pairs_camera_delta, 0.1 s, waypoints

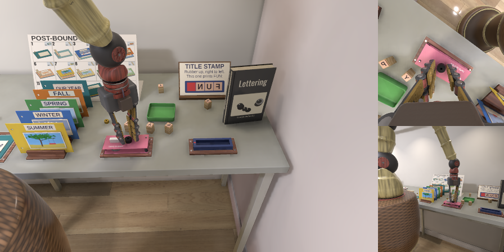R -190 30 737, -1 75 66, -79 40 -47, 27. Base. Camera 567, 2 -75 -66

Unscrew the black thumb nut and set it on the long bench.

position x=+0 y=+0 z=+0 rotation rx=+0.0 ry=-4.2 rz=-3.6 grip=-13
